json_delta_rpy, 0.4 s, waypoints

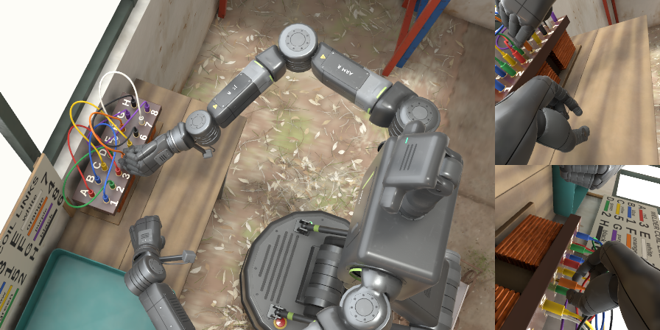R 659 16 158, 89 -3 -46, 3 100 1, 5, tips 15 33 124, 16 61 124, 7 45 63, -10 43 56, -22 42 51. L 517 147 62, -10 -22 -97, -55 82 -14, 8, tips 15 -30 124, 15 -64 126, 6 -44 74, -10 -41 66, -21 -39 60. Base. Camera 341 439 1509, 1 -35 -94, -94 -32 10

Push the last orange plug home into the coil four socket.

{"right": {"position": {"x": 0.9, "y": 0.2, "z": 10.7}, "rotation": {"roll": -0.1, "pitch": 11.2, "yaw": 0.0}, "grip": 0.04, "index": {"index_x": 0.0, "index_y": 0.0, "index_z": 1.0}, "middle": {"middle_x": 0.0, "middle_y": -0.5, "middle_z": 1.5}, "ring": {"ring_x": -0.1, "ring_y": -0.8, "ring_z": 0.9}, "little": {"little_x": 0.6, "little_y": -0.7, "little_z": 0.2}}, "left": {"position": {"x": -0.6, "y": 0.1, "z": 0.4}, "rotation": {"roll": -0.2, "pitch": 0.4, "yaw": 0.2}, "thumb": {"thumb_x": -0.1, "thumb_y": -0.1, "thumb_z": 0.0}, "index": {"index_x": -0.2, "index_y": -0.4, "index_z": 0.0}, "middle": {"middle_x": 0.0, "middle_y": 0.1, "middle_z": 0.0}, "ring": {"ring_x": -0.1, "ring_y": -0.1, "ring_z": -0.7}, "little": {"little_x": 0.2, "little_y": 0.0, "little_z": 0.2}}, "base": {"forward": -0.2, "left": -0.1, "turn_left": 0.0}}
